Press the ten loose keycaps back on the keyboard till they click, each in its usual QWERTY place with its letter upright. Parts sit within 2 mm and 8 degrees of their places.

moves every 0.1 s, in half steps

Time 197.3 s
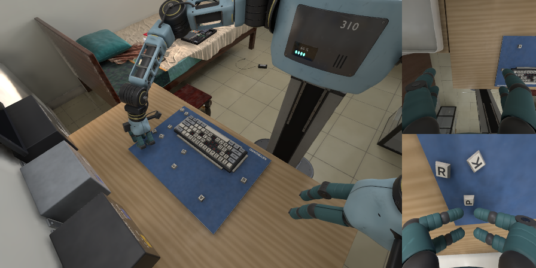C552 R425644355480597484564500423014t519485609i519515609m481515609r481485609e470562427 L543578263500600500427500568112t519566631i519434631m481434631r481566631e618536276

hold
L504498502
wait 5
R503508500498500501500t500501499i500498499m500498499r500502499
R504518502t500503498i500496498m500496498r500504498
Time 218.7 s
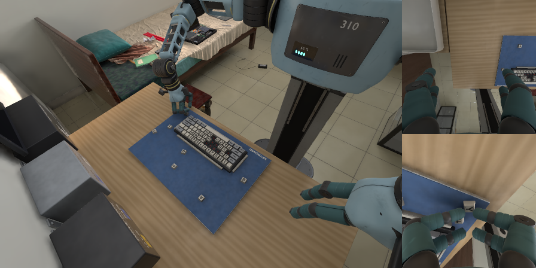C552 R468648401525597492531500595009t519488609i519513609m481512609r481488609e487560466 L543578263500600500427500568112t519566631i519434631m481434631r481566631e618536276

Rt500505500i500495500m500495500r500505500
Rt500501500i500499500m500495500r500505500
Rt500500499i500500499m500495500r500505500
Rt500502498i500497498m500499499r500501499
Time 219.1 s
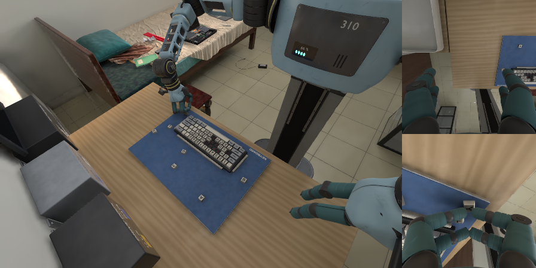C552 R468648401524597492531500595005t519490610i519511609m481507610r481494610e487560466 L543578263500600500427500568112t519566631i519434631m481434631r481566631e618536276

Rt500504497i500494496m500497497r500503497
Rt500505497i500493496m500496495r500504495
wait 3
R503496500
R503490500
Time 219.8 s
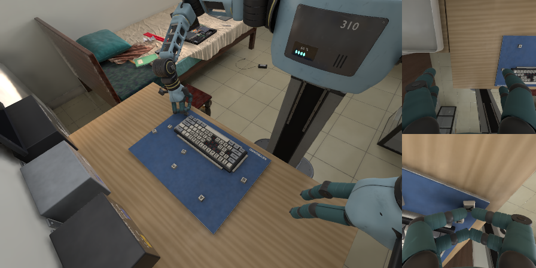C552 R468648401524597492531500595005t519490609i519511609m481506607r481494607e487560466 L543578263500600500427500568112t519566631i519434631m481434631r481566631e618536276

R503482500502498499500
R507472493502486499500
R516464484500466500500
R527462469500436500500
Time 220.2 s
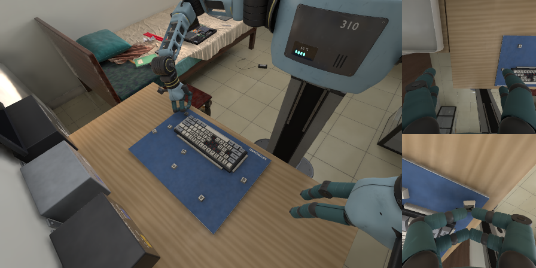C552 R468644400525597494525500597005t519490609i519511610m481506607r481494607e487560466 L543578263500600500427500568112t519566631i519434631m481434631r481566631e618536276

R535464455500408500500
R541474444500386500500
R542484438500376500500e446496415 Le497502500
R539492435500372500500i500492494
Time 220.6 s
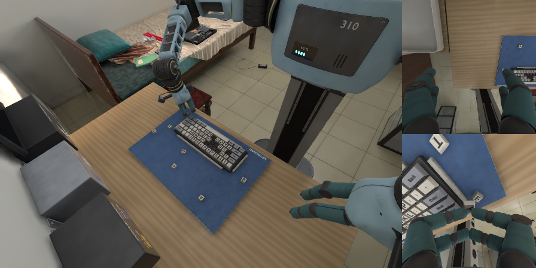C552 R474640392525597509467500594005t519490609i519511610m481506607r481494607e480560457 L543578263500600500427500568112t519566631i519434631m481434631r481566631e618536276

R535496433500370500500
R531498431500370500500
R529498427500370500500e466494394
R527498424500370500500e473492391
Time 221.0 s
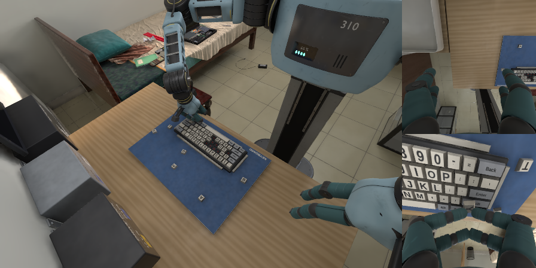C552 R479639381512596524411500546005t519490609i519511610m481506607r481494607e473559440 L543578263500600500427500568112t519566631i519434631m481434631r481566631e618536276

R526498420499370498500
R525498415499370498500
R527500414499372498500
R525502418497382500500
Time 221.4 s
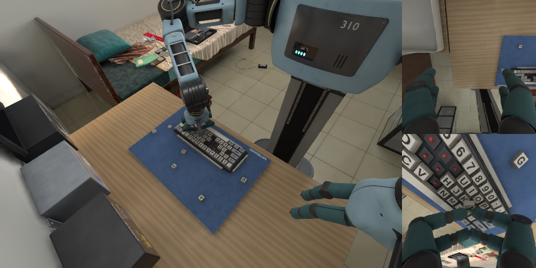C552 R482639367493596526404500473005t519490609i519511610m481506607r481494607e470558423 L543578263500600500427500568112t519566631i519434631m481434631r481566631e618536276

R523504426497398500500
R517504446498424501500
R512504465500450500500
R506502481500474500500
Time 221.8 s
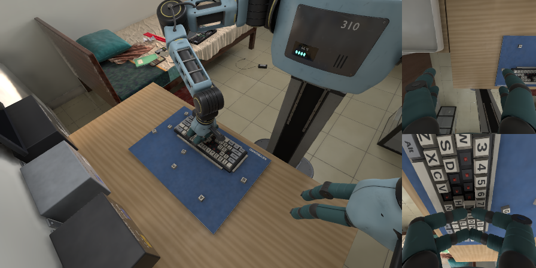C552 R485640357482596519428500430005t519490609i519511610m481506607r481494607e471559413 L543578263500600500427500568112t519566631i519434631m481434631r481566631e618536276

hold
hold
hold
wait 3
R500500503
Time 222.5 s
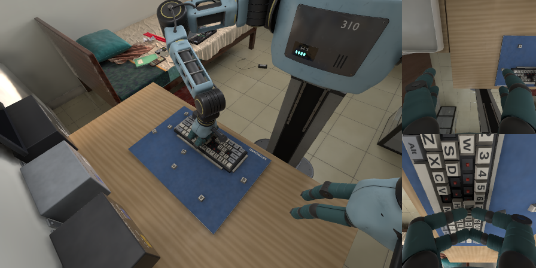C552 R485640355481597518431501427005t519490609i519511610m481506607r481494607e471559412 L543578263500600500427500568112t519566631i519434631m481434631r481566631e618536276

hold
hold
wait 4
R502504503498500501500
R504508505e501498494
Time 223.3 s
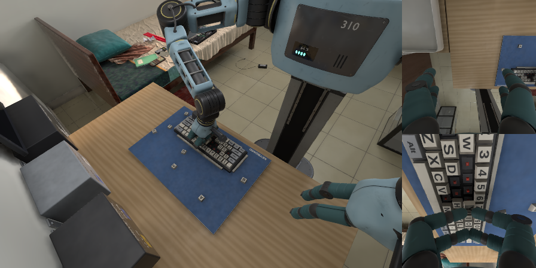C552 R485640356481597518431500427005t519490609i519511610m481506607r481494607e471559412 L543578263500600500427500568112t519566631i519434631m481434631r481566631e618536276

R504514505
R504514502
R504512502
R501510502
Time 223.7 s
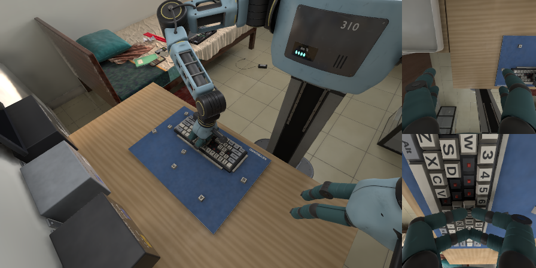C552 R486643356481597518431500427005t519490609i519511610m481506607r481494607e471559412 L543578263500600500427500568112t519566631i519434631m481434631r481566631e618536276

hold
R501502502t500503498i500493495m500497498r500503498
Rt500501499i500498498m500499499r500501499
Rt500499500i500501500m500501500r500499500
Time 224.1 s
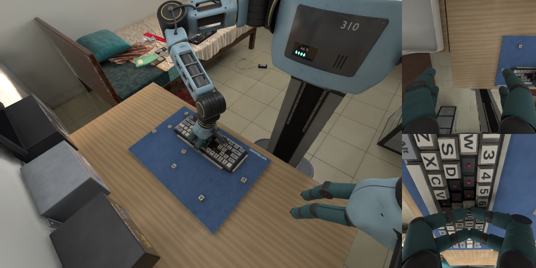C552 R486644356481597518431500427005t519490609i519511610m481506607r481494607e471559411 L543578263500600500427500568112t519566631i519434631m481434631r481566631e618536276

Rt500497500i500503500m500503500r500497500
hold
Rt500499500i500501500m500503500r500497500
hold
R501496502i500499500
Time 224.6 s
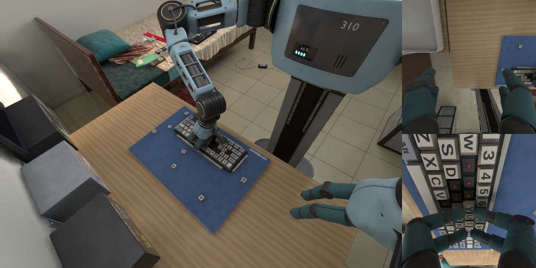C552 R486644356481597518431500427009t519488609i519513610m481510608r481490608e471559411 L543578263500600500427500568112t519566631i519434631m481434631r481566631e618536276

R500492500t500505500i500495500m500496502r500504502
R500490500i500495500m500496502r500504502
Rt500505500i500495500m500496501r500504501
Rt500504500i500494500m500496500r500504500
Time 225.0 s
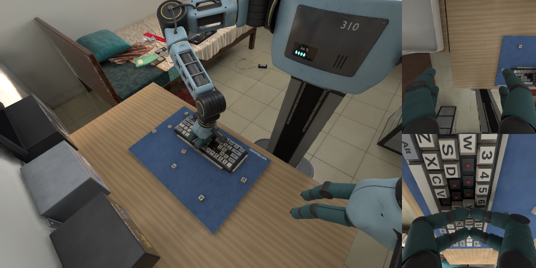C552 R486642356481597518431500427000t519493609i519509610m481507610r481493610e471559412 L543578263500600500427500568112t519566631i519434631m481434631r481566631e618536276

R501498502t500501499i500498498m500498498r500502498
Rt500503498i500496497m500495497r500505497
Rt500502498i500497497m500496497r500504497
Rt500502499m500496498r500504498
hold
R501502502
R501508502m500497498r500503498
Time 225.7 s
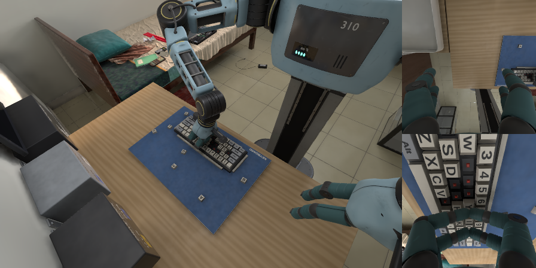C552 R486642356481597518431500427000t519494609i519507609m481506610r481494610e471559412 L543578263500600500427500568112t519566631i519434631m481434631r481566631e618536276

R501514502
R501518502t500501499i500498499
R501518502t500502499i500497498m500496497r500504497
R500522503t500503498i500495497m500494495r500506495
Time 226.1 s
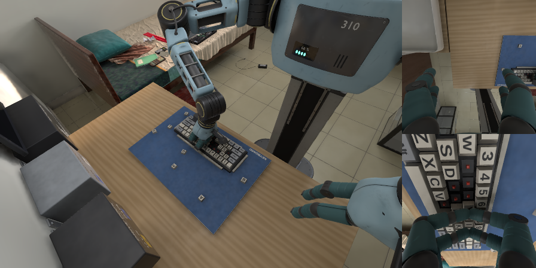C552 R486644356481597517431499427000t519495607i519507607m481506610r481494610e471560411 L544578263500600500427500568112t519566631i519434631m481434631r481566631e618536276

R500522503t500503499i500494498m500493495r500507495
hold
Ri500495499
R501516504
hold
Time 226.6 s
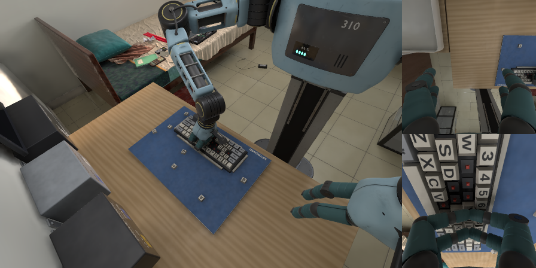C552 R486645356482597516431499427000t519495606i519506606m481506609r481495609e471560412 L544578263500600500427500568112t519566631i519434631m481434631r481566631e618536276

hold
R501506504
R501496504
R498482504t500499502i500498501m500497497r500503497
R490470507502502503500t500494502i500504502m500504499r500496499
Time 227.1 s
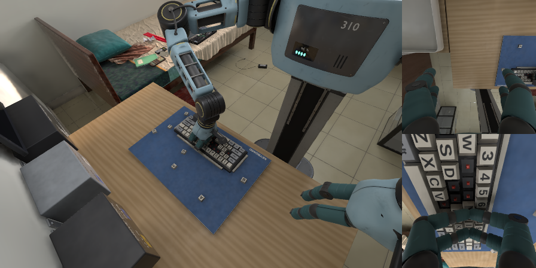C552 R486644356482597517431500427000t519495607i519507607m481506609r481494609e471560412 L543578262500600500427500568112t519566631i519434631m481434631r481566631e618536276

R464468518501508502500t500491502i500508502m500509500r500491500
R436474531501512502500t500492501i500508501
R399486545500518500500
R374494554500522500500r500497500
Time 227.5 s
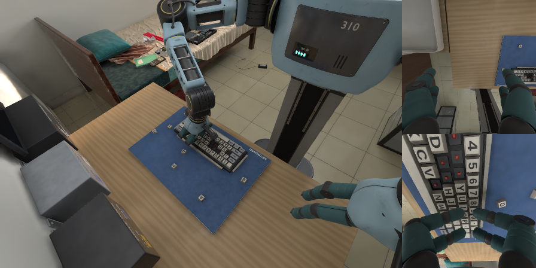C552 R477640360482597518427500431012t519486609i519514609m481514609r481486609e470558419 L544578263500600500427500568112t519566631i519434631m481434631r481566631e618536276

R360498562500526500500
R353500563500526500500
R353502563501526502500e501498536
R360506562501524502500
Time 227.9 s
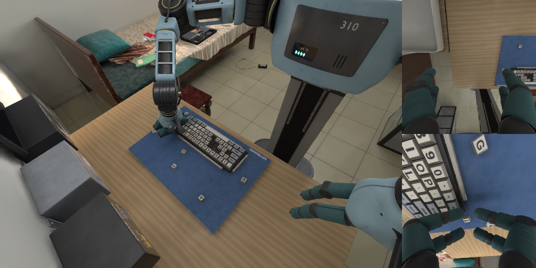C552 R453640370486597521418501443014t519485609i519515609m481515609r481485609e470558429 L543578263500600500427500568112t519566631i519434631m481434631r481566631e618536276

R375514555500522503500
R393520547500518503500
R426524534500514503500
R457520519
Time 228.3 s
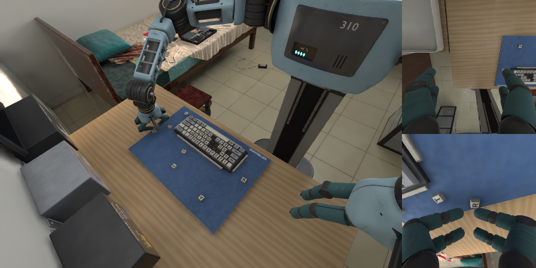C552 R435642377488597522412500452014t519485609i519515609m481515609r481485609e471559430 L543578263500600500427500568112t519566631i519434631m481434631r481566631e618536276

R481514508
hold
hold
hold
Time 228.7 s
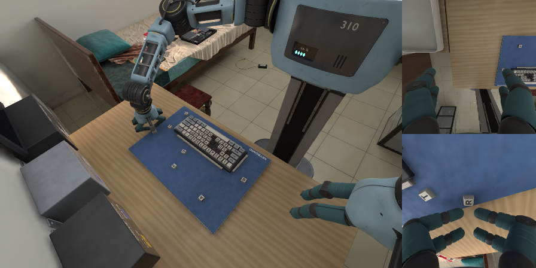C552 R431645379488597522411500454014t519485609i519515609m481515609r481485609e471560429 L543578263500600500427500568112t519566631i519434631m481434631r481566631e618536276

hold
hold
R504498499
hold
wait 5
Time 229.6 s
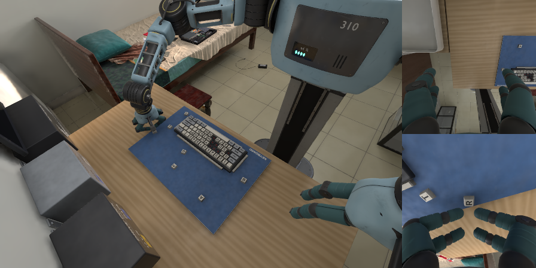C552 R431644379488597522411500454014t519485609i519515609m481515609r481485609e471560429 L543578263500600500427500568112t519566631i519434631m481434631r481566631e618536276

R503508500t500501499i500498499m500498499r500502499
R503516500502500499500t500503498i500496497m500496497r500504497
R503520500t500501499i500499499m500499499r500501499
R503518500t500502499i500497499m500497499r500503499
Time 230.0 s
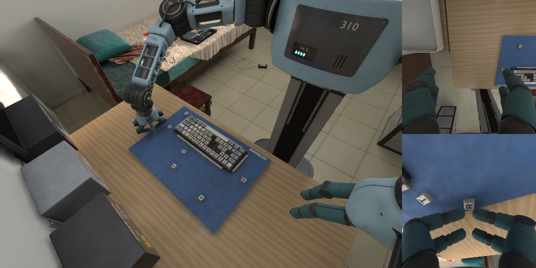C552 R431647379489597523411501454010t519487608i519513607m481512607r481487607e470561428 L543578263500600500427500568112t519566631i519434631m481434631r481566631e618536276

Rt500500502i500501502m500501502r500499502
hold
Rt500499501
Rt500505500i500496501m500495501r500504501
Ri500495500m500495500
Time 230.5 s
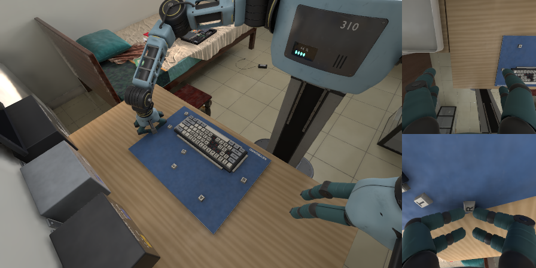C552 R432648379489597523411501454009t519488609i519513609m481512609r481487609e470561427 L543578263500600500427500568112t519566631i519434631m481434631r481566631e618536276

Rt500505500i500495500m500495500r500505500
Rt500500499i500499500m500495500r500505500
Rt500500499m500496500r500505500
Rt500503498i500496497m500498498r500502498
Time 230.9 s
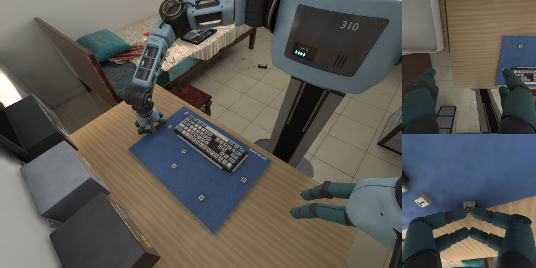C552 R432648379489597523411500454005t519490609i519511610m481507610r481493610e470561427 L543578263500600500427500568112t519566631i519434631m481434631r481566631e618536276

Rt500504498i500494496m500497496r500503496
Rt500505497i500493495m500496495r500504495
R501500502
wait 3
R501496502
R501490502
R504482499501504502500
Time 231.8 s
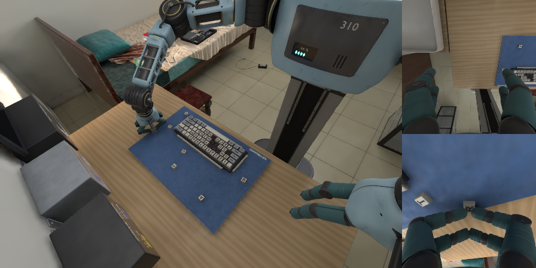C552 R431648379489597523411501454005t519490609i519511610m481506607r481494607e470561427 L543578263500600500427500568112t519566631i519434631m481434631r481566631e618536276

R518472494501518502500
R537464490500536500500
R566460479500566500500
R592464471500594500500
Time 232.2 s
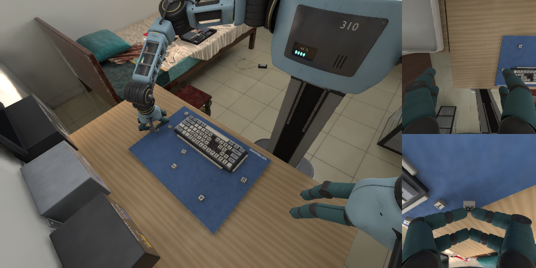C552 R438642377494597525403500476005t519490609i519511610m481506607r481494607e470560428 L543578263500600500427500568112t519566631i519434631m481434631r481566631e618536276

R614472460500616500500e498492480
R624484453500630500500e498492480
R629492447500634500500
R628496442500636497500
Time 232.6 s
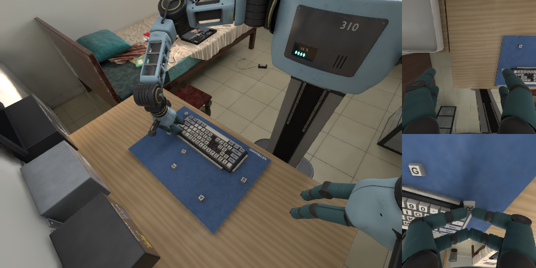C552 R458639369511597523412499547005t519490609i519511610m481506607r481494607e470558426 L543578263500600500427500568112t519566631i519434631m481434631r481566631e618536276

R628498438500636497500
R624498436500638497500
R620500434499638498500
R616498432499638498500
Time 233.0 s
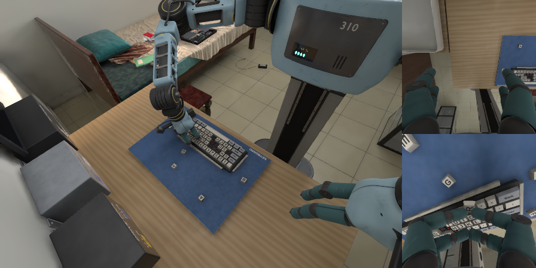C552 R478639357523597508470499595005t519490609i519511610m481506607r481494607e470560425 L543578263500600500427500568112t519566631i519434631m481434631r481566631e618536276

R612500429499636498500e499498488
R606500431498634497500
R592502436498624497500
R579502446498608497500
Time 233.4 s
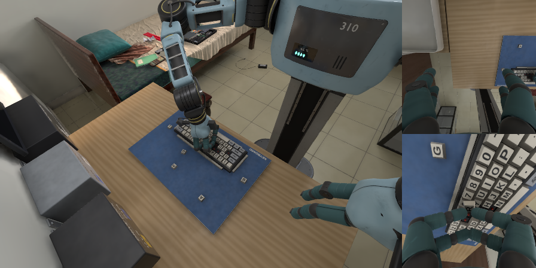C552 R495640346523597490543499590005t519490609i519511610m481506607r481494607e470559423 L543578263500600500427500568112t519566631i519434631m481434631r481566631e618537276

R560504460499580498500
R539504475499554498500
R521502488
hold
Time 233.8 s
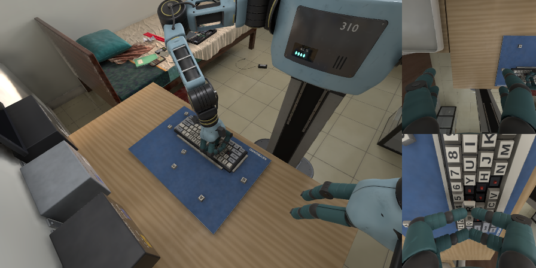C552 R501640341519597483568499573005t519490609i519511610m481506607r481494607e470560419 L543578263500600500427500568112t519566631i519434631m481434631r481566631e618537276

hold
hold
hold
hold
Ri500492494r500503498
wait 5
R500504503498500501500
R501510504
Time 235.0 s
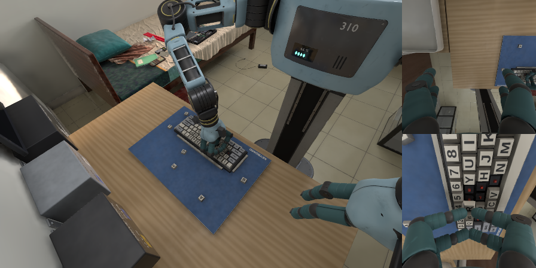C552 R501640341519597483568500573005t519490609i519511610m481506607r481494607e470560419 L543578263500600500427500568112t519566631i519434631m481434631r481566631e618537276

R501514504
R501516504
R501512502
R501508502
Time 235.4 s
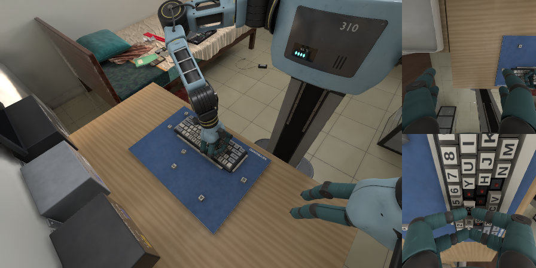C552 R501643341519597482568500573005t519490609i519511610m481506607r481494607e470561419 L543578263500600500427500568112t519566631i519434631m481434631r481566631e618537276

R501504502
R501502502t500503498i500494495m500497498r500502498
Rt500501499i500498498m500499499r500501499
Rt500499500i500501500m500501500r500499500
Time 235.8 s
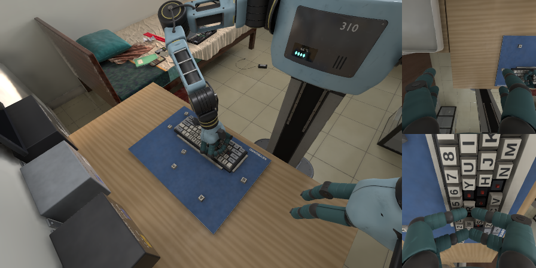C552 R501644341519597482568500573005t519490609i519511610m481506607r481494607e470561419 L543578263500600500427500568112t519566631i519434631m481434631r481566631e618537276

Rt500497500i500503500m500503500r500498500
Rr500498500
Rt500499500i500501500m500504500r500497500
Rm500503501r500497501
